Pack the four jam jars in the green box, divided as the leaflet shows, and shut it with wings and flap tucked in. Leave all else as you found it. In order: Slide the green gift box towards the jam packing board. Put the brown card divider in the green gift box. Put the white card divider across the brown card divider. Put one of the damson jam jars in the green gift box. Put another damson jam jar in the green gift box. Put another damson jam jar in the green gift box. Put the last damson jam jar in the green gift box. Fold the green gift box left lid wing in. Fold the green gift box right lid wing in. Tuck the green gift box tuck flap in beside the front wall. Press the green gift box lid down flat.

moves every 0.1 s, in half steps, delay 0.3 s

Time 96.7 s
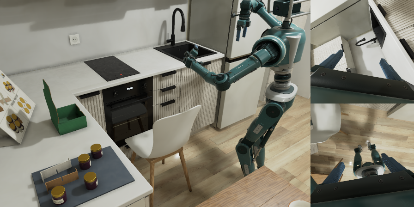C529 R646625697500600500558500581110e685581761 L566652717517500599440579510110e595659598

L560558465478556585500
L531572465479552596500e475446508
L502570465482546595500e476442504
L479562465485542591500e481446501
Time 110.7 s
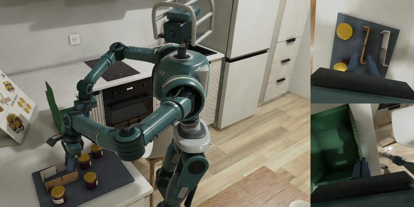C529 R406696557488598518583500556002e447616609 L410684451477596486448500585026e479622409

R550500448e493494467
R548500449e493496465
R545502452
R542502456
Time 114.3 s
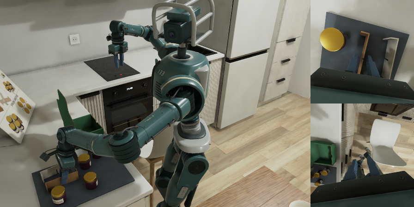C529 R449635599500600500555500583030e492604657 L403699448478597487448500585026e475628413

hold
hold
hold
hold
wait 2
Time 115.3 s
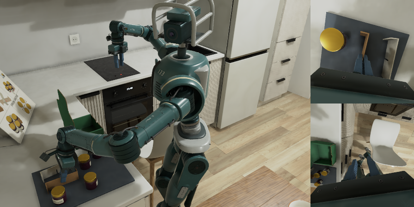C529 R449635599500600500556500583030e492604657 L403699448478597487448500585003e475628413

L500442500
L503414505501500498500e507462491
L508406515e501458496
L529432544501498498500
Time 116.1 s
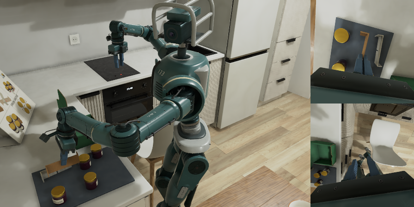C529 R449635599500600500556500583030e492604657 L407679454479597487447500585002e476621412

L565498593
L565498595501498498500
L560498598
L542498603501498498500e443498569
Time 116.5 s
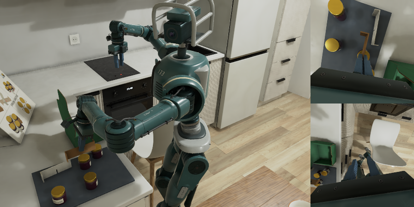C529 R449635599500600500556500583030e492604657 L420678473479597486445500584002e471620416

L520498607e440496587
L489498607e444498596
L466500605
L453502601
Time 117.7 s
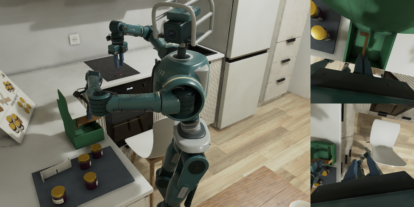C529 R449635599500600500556500583030e492604657 L413678535480597486444501583002e447621469

hold
hold
hold
hold
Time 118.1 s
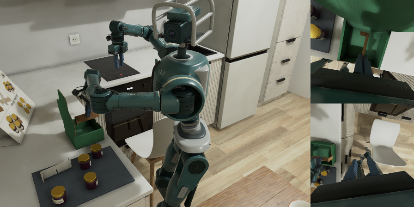C529 R449635599500600500556500583030e492604657 L411678538479597486444500583002e447621474

L482506489501500498500
L467516478
L467538478502500499500
L477558485502502499500
L490572493
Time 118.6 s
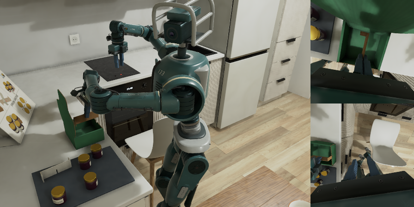C529 R449635599500600500556500583030e492604657 L409678536480597486444500583002e447621474

L497572497500500500500
L500562500
L500544500
L502532501
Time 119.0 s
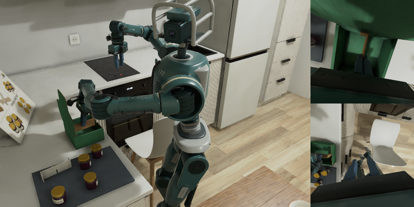C529 R449635599500600500556500583030e492604657 L405691534481597487445500583002e447627473

L500522500
hold
L500504500
hold
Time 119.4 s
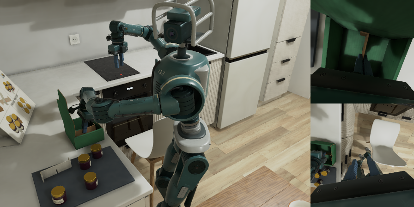C529 R449635599500600500556500583030e492604657 L405700533481597487444500583002e448632474

hold
L502504501500500500524
hold
L500502500
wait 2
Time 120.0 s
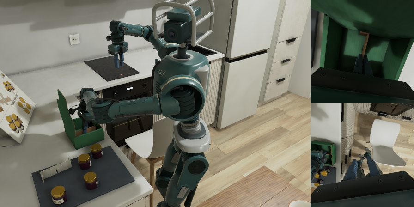C529 R449635599500600500556500583030e492604657 L405700534481597487444500583007e448633474

hold
L500486500
L500460500
L504434495501500498500
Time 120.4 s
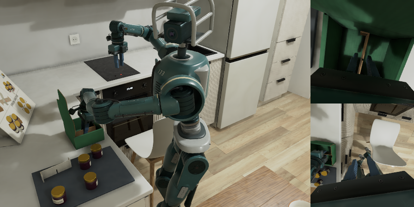C529 R449635599500600500556500583030e492604657 L405701534481597487444500583026e448633474

L513416485501500496500
L531428463505498491500
L552460440510498488500
L566488421511498484500
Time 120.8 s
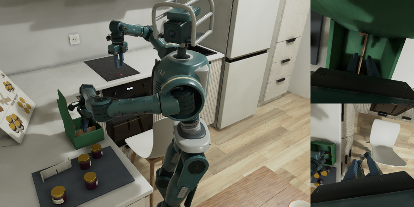C529 R449635599500600500556500583030e492604657 L405693533481597487444500583026e447629473

L571500416511498482500
L573502417512496480500
L575502417512496480500
L573502417512498480500
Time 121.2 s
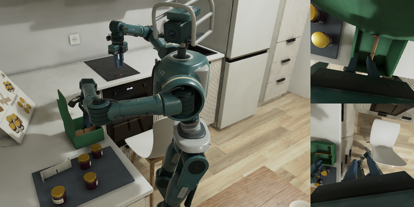C529 R449635599500600500556500583030e492604657 L415683522488599493444499583026e449625456

L569502416511498482500
L545502413509496484500
L507500410508496486500
L463502419507498490500
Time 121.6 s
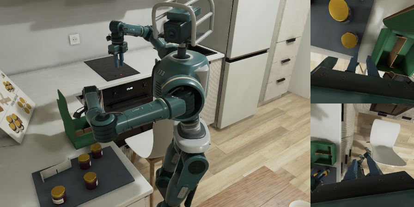C529 R449635599500600500556500583030e492604657 L430683505501600502442499582026e457627434

L428504432504498493500
L409506445501498498500
L403508452498498499500
L401510451498498501500
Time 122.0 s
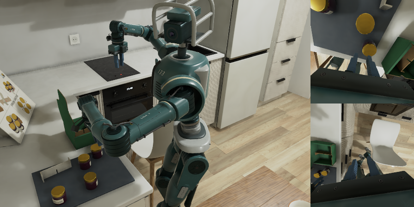C529 R449635599500600500556500583030e492604657 L432683487510599508440499580026e468628420

L401512451
L411512456499498502500
L427512465
L450508478
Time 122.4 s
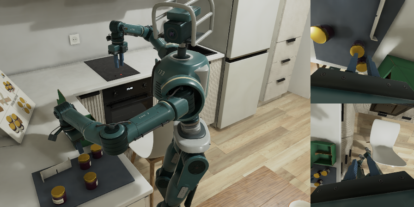C529 R449635599500600500556500583030e492604657 L413685476512599509439500579026e465628423

L478504490
hold
hold
hold
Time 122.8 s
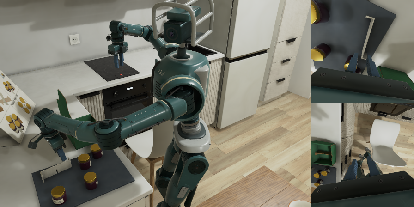C529 R449635599500600500556500583030e492604657 L398687469512599509439500579026e459629431

hold
hold
hold
L492516498
L487532496498502499500
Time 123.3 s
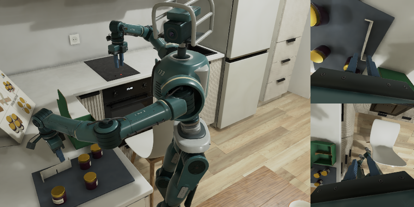C529 R449635599500600500556500583030e492604657 L397687468511599509439500579026e459629431

L488544499
L494544500
L500542500
L501534498
L501522498
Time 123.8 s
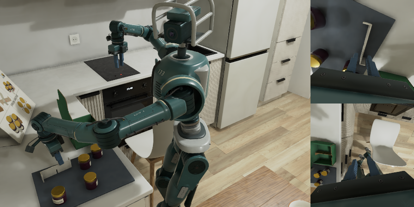C529 R449635599500600500556500583030e492604657 L395692468512599508439501579026e458631434

hold
hold
hold
L500500500499500502474
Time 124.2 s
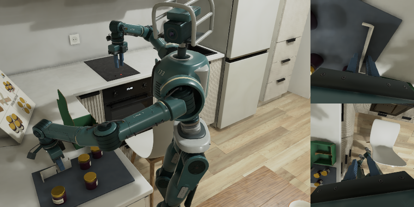C529 R449635599500600500556500583030e492604657 L395699468512599508439501579026e458634435

hold
L500500500500500500500
hold
hold
hold
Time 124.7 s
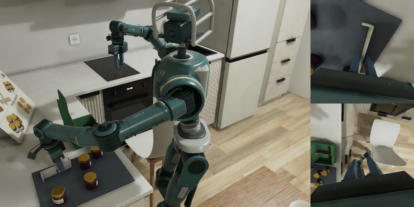C529 R449635599500600500556500583030e492604657 L395699468511599508439500579012e458634434

L500484500
L500458500
L499430502500498500500
L501408502
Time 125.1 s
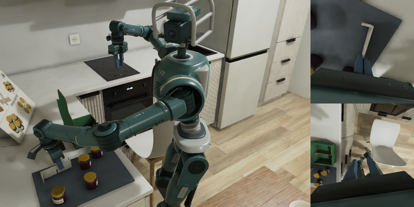C529 R449635599500600500556500583030e492604657 L395699468511599508439500580002e458634434

L515416513501484498500
L539448532501460498500
L556480545499440498500e522492465
L563494551501434498500e525492463
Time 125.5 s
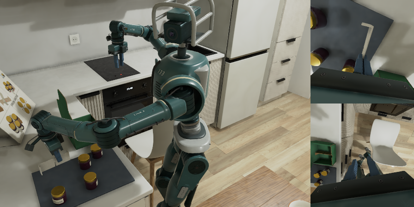C529 R449635599500600500556500583030e492604657 L395686468511599508439500579002e458629433

L566498552501432498500e524496467
L569500551501432498500
L570500553501430498500
L572500554501432498500
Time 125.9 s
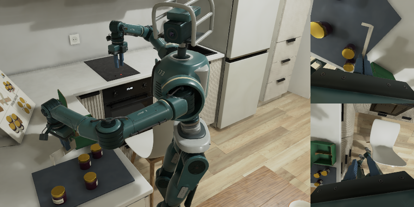C529 R449635599500600500556500583030e492604657 L405679476507599511414501552002e462625426

L574500556501432498500
L572500560501432498500
L551500570501436498500
L514500585501446498500
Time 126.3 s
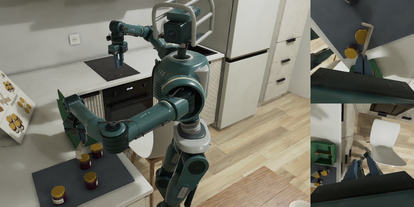C529 R449635599500600500556500583030e492604657 L420679487501599513400500505002e466626421

L476500593501460498500
L447502591500476500500
L432500585499488502500
L427500583499492502500
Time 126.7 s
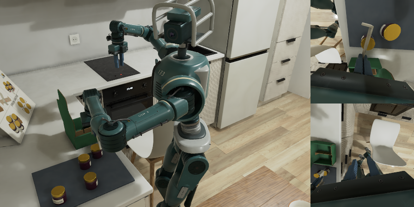C529 R449635599500600500556500583030e492604657 L430679502495599513408501461002e462626426

L425500583501492502500
L427500583501490502500
L433500575501492502500
L443500563499494502500
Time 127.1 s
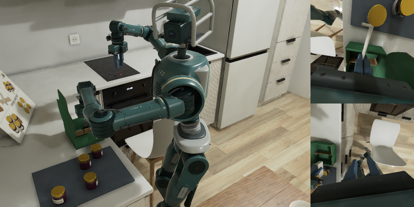C529 R449635599500600500556500583030e492604657 L417679520494599511413501450002e452627445

L461500541499496502500
L482498518
hold
L497500497502500501500
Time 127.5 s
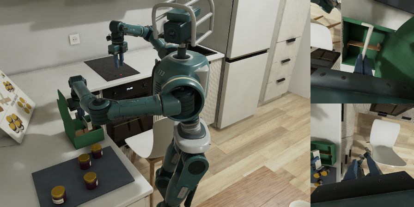C529 R449635599500600500556500583030e492604657 L404679536493599511416501445002e447626466

hold
hold
hold
hold
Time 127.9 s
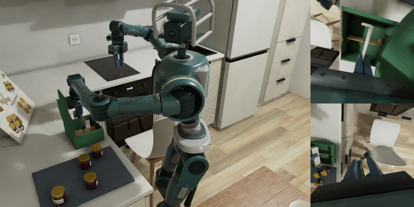C529 R449635599500600500556500583030e492604657 L401679538492599512417500444002e447626469

L502518499
L502534499498500499500
L502546499
L501544498
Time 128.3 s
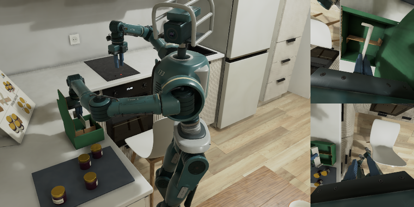C529 R449635599500600500556500583030e492604657 L401680538493599512417500444002e447626469

L501542498
L500538500
L502532501
L502532501
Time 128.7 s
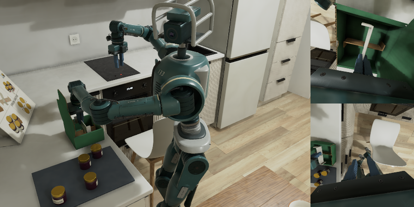C529 R449635599500600500556500583030e492604657 L402689538493599511417500444002e448630469

L500530500
L500528500
L500524500
L500520500
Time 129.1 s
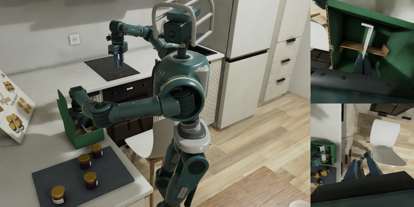C529 R449635599500600500556500583030e492604657 L402696538493599511417500444002e448634470

L500512500
hold
L500502500
hold
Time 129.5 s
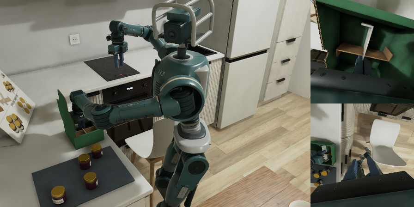C529 R449635599500600500556500583030e492604657 L402700538493599511417500444002e449637470

L500502500501500498540
L500502500501500498540
L500500500500500500540
L500500500500500500539
L500500500
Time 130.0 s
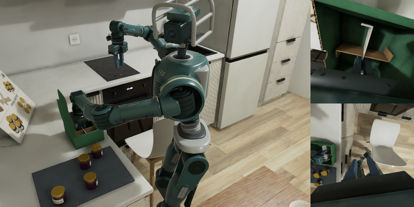C529 R449635599500600500556500583030e492604657 L402701538493599511417501444012e449637470

hold
hold
hold
L500494500
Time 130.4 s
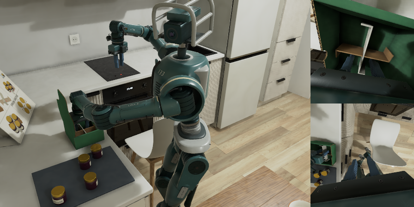C529 R449635599500600500556500583030e492604657 L402701538493599511417501444048e449637470

L500472500
L501446498
L507422490496506501500
L518418474494516500500
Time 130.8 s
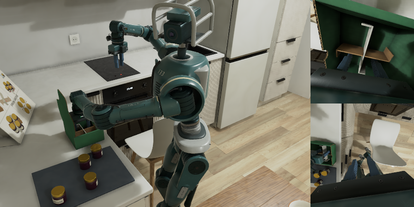C529 R449635599500600500556500583030e492604657 L402700538493599511417501444056e449637470

L538444446488532499500
L557478423480548497500
L567496409476554497500
L568500407476556497500
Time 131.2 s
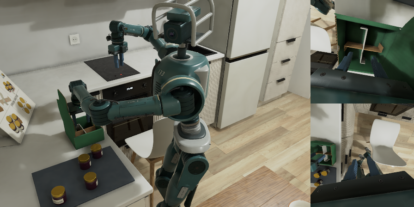C529 R449635599500600500556500583030e492604657 L404685534494599509413499451056e448629466

L568500407476556495500
L565502408476556495500
L559502415478560498500
L548502424482564499500
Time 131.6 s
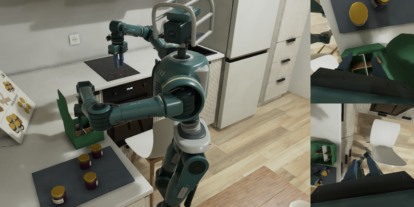C529 R449635599500600500556500583030e492604657 L418683516495600494401495488056e450625452

L533504441486564498500
L519506455488566499500e519484462
L504506470492566500500
L498506479496566501500
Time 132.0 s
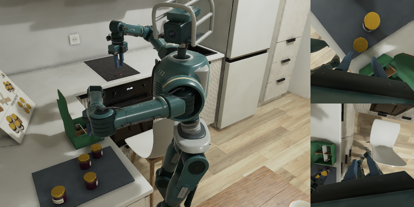C529 R449635599500600500556500583030e492604657 L429683499491598482405497532056e455622438

L494506486498560499500
L490504493500550500500
L492504498500530500500
hold
